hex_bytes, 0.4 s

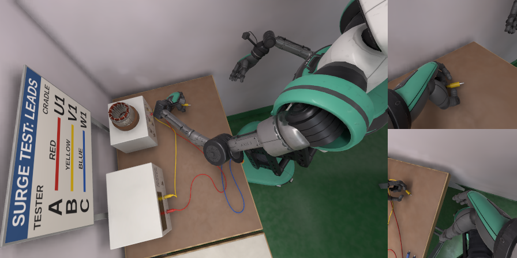R 148 808 569, -41 51 -76, -30 71 64, 96, tips 15 -12 123, 21 106 124, 4 106 125, -13 107 122, -28 104 102. L -125 885 475, 40 91 3, 8 0 -100, 15, tips 17 -26 106, 17 -68 108, 6 -44 74, -10 -41 66, -21 -39 60. Base. Camera 1751, -8 93 35, 100 9 0

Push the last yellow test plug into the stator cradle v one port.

8008008008008008000008008008008008008008008008008008008008008008007CD7E78D2800800800D7B800800800800800800800800800800800800800800800800800800
